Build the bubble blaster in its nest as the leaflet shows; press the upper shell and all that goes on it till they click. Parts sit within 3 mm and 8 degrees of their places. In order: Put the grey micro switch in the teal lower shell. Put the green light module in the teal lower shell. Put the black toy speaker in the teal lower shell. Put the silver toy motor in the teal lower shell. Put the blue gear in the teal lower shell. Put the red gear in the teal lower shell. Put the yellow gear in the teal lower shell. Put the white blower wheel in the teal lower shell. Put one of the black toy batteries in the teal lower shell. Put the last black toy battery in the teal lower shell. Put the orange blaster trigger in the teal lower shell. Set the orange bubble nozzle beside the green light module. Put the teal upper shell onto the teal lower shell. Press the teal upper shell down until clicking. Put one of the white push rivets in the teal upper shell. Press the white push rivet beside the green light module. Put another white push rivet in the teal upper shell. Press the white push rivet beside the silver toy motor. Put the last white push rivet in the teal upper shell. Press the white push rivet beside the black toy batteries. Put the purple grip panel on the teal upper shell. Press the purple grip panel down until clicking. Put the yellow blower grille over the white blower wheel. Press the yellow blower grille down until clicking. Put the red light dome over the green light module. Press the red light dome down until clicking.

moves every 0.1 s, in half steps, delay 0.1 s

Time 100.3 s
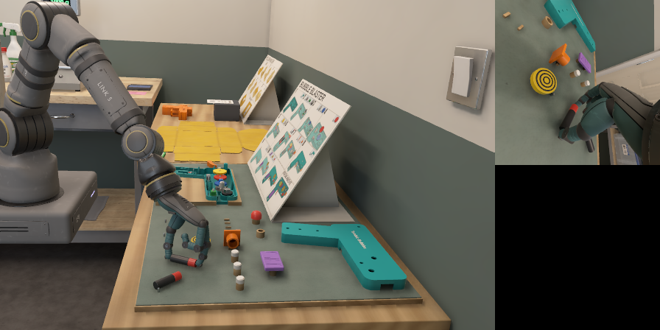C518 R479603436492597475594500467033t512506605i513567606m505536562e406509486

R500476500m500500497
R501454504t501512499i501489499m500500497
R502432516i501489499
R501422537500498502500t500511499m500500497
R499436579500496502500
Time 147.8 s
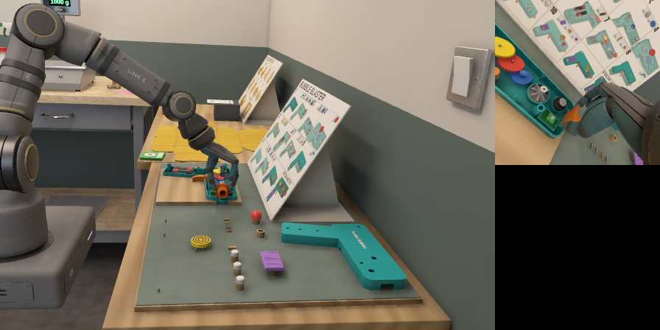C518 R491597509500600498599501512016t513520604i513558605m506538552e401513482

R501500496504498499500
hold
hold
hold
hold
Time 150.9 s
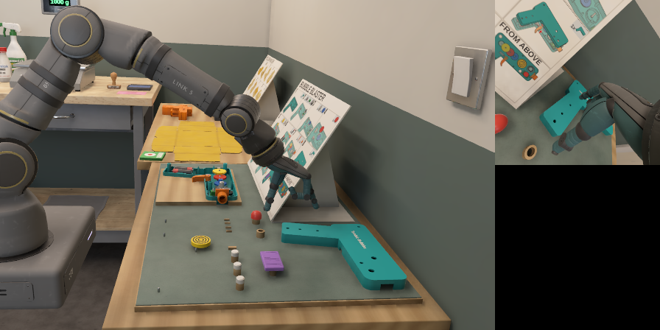C518 R531589465504600501599496513061t513490603i512589604m505536562e429512462

R657498428501500496500
R649502430
R620514443
R585526460
R548526478
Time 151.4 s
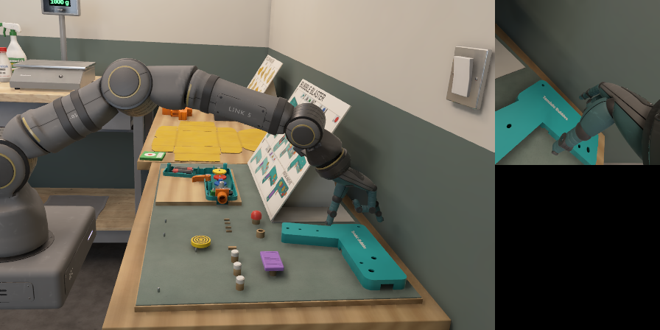C518 R559589453506600501599494513061t513489603i512589604m505536562e452533455

hold
hold
R502502500500500498500
hold
hold
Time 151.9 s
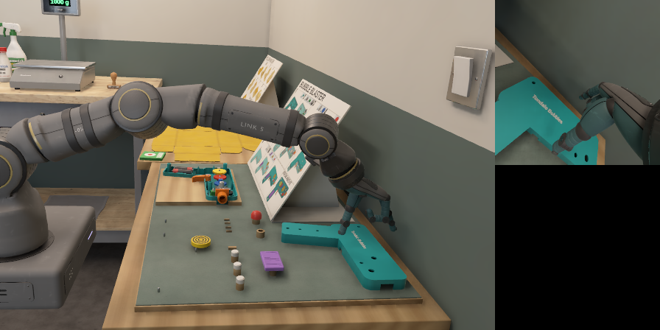C518 R563592451506600501599494513061t513489603i512589604m505536562e457542452

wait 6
Ri501500500m500500501
Ri503500500m499501510
Ri505500500m499508527
Ri506501500m499532539
Rm501552531
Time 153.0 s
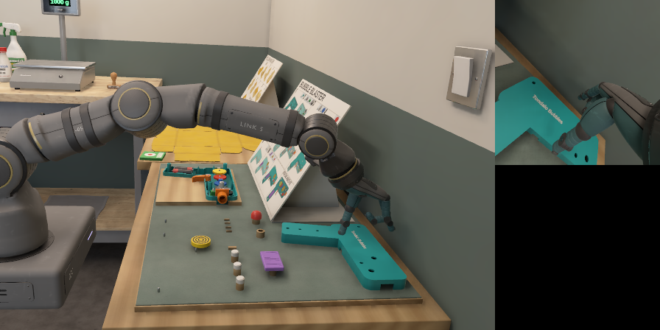C518 R563592451507600501599493513060t513489603i515587605m504537574e457541452

Rm501543515
Rm501525502
hold
hold
hold
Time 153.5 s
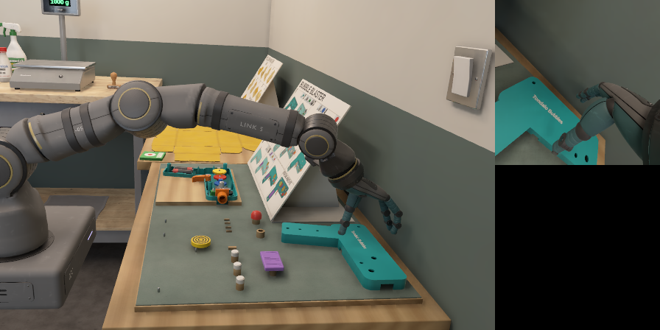C518 R563592451507600501599493513081t513489603i519587605m505588605e457541452

Rm500501500
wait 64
R497518503
R493536504
R493550506
R497550503
R498542500
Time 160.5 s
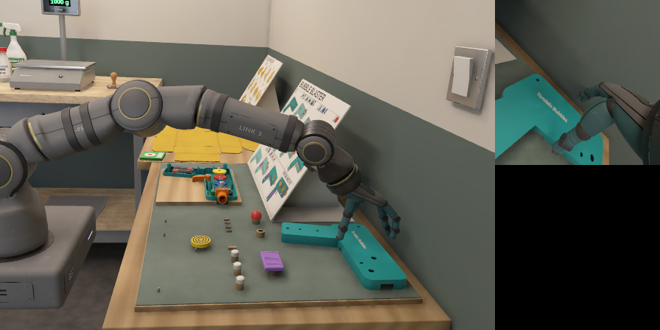C518 R563596452507600501599493513081t513489603i519587605m505590605e457541453

R498532500t500507501i501497500m500497500
R500520500t500510501i501495500m500495500
Ri500496500m500495500
R500506498t500502500i500503499m500495500
Ri500504499m500495500
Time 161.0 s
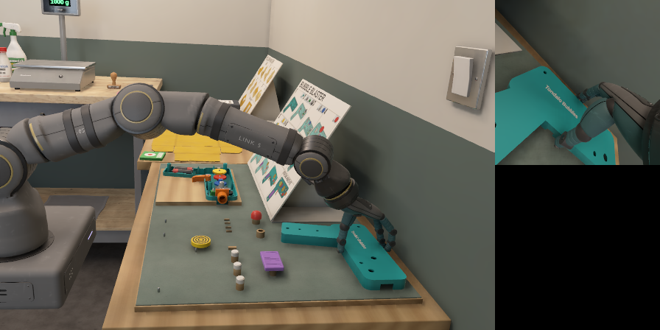C518 R563602452507600501599493513075t513496604i520583606m505585605e457543453

Ri500504499m500495500
Rt500503501m500499500
Rt500513501i500497501m500496500
Rt501523501i500491502m500491500
Rt501529500i499488503m500487500
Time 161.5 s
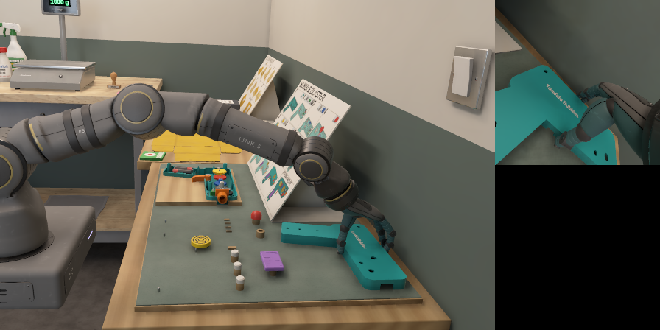C518 R563603452507600501599493513075t513497604i520586605m505582605e457543453

Rt501527499m500485500
Ri499489502
hold
R500496500
R500478500
R500456500
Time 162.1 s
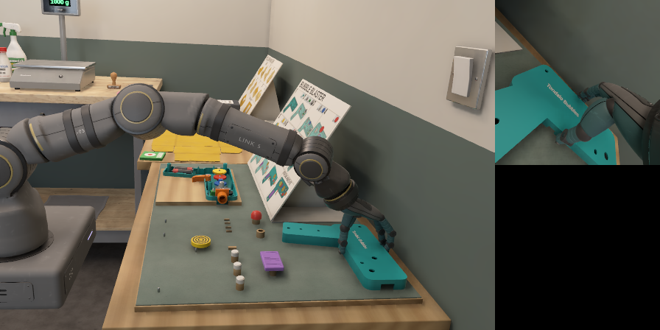C518 R563603452506600501599493513071t513500605i520584606m506583605e457543453

R498432499
R489420499
R467416498
R437422495
R399442492e414380519
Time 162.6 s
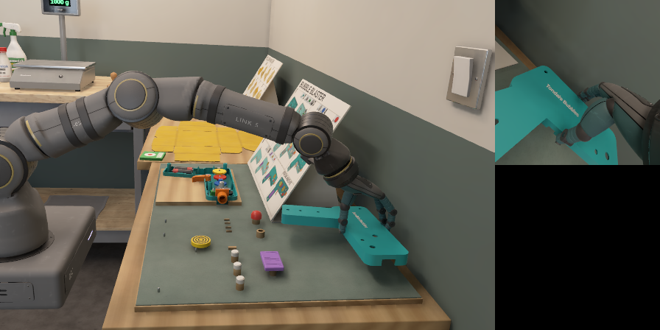C518 R560590452507600501599493513071t513500605i520584606m506583605e455538453

R366466490e392370513
R343486490e377376502
R330498489e369388485
R328502489e364406474
R327504492e362422466
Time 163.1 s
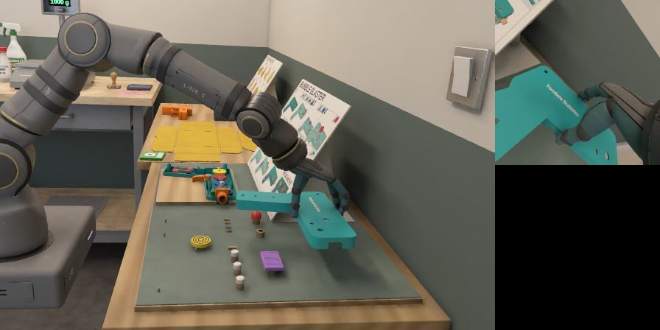C518 R535584450508600501599492512071t513500605i520584606m506583605e436514455

R329504501t499526498i500489502m500484499
R333506517
R351506547
R374506581
R409504615
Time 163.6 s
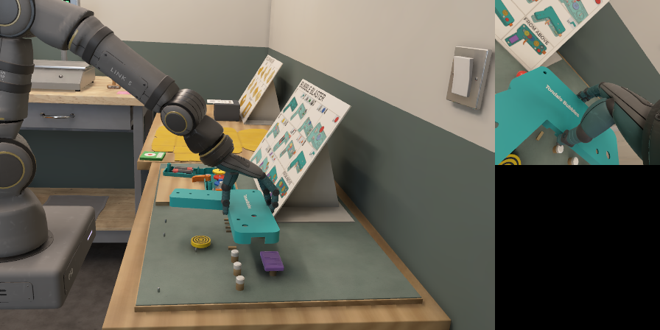C518 R503585453507600501599493512071t511500604i520584606m506583605e409502447

R441502643t502527499
R465500657
R477500664
R484502667
R484502669
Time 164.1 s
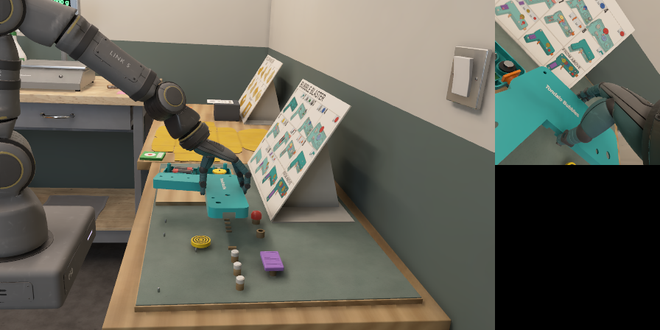C518 R493586480506600500599494513071t512499604i520583606m506583605e401501446

R486502668
R486500668
R486500668t503527499i499490502m499485500
R484500667
R485506662
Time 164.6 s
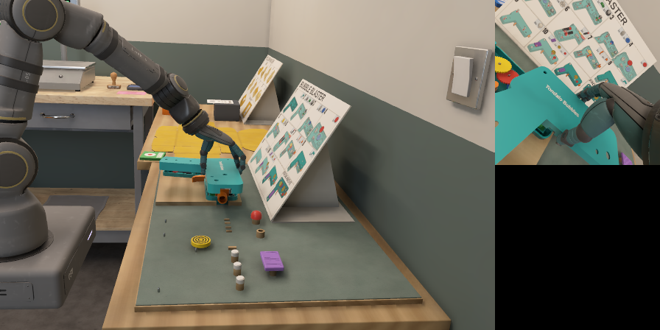C518 R490586512507600500599494513071t513500604i520584606m505583605e411503456

R484514650
R489530614
R493542572
R498538532
hold
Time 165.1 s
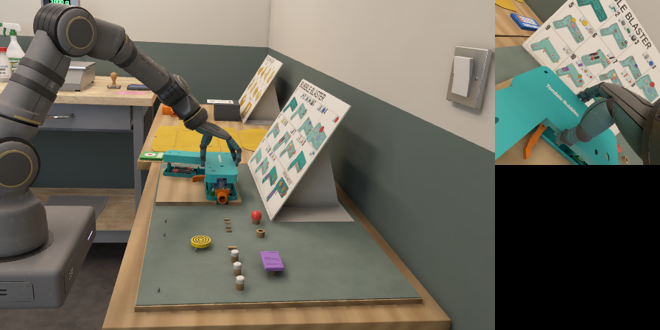C518 R487591536507600500599494513071t514500605i520584606m505583605e419510470

R500510502
hold
Rt500526499
hold
hold
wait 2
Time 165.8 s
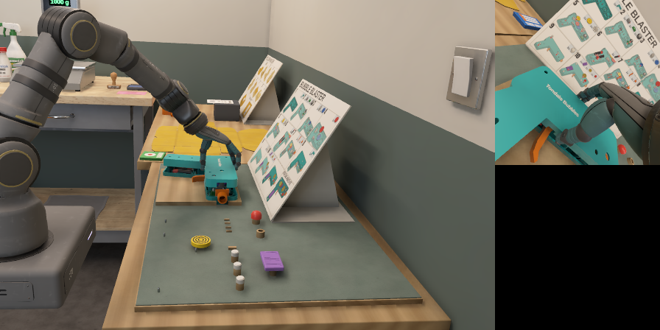C518 R487593537507600501599493513071t513500604i520584606m505583605e420511472

hold
hold
R501498498
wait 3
R501498498
Rt499526499m500484499
hold
hold
R501498498504498499500
R499500496506496500500
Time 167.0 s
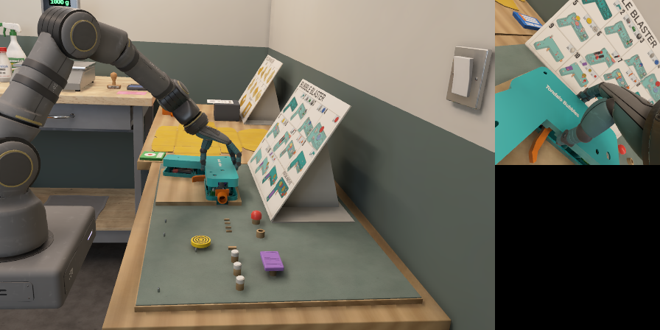C518 R487593537507600501599493513071t512499604i520584606m505582605e420511472

R499504496
R499508496504498501500e507500494
R501512498
R502514500
R501514498
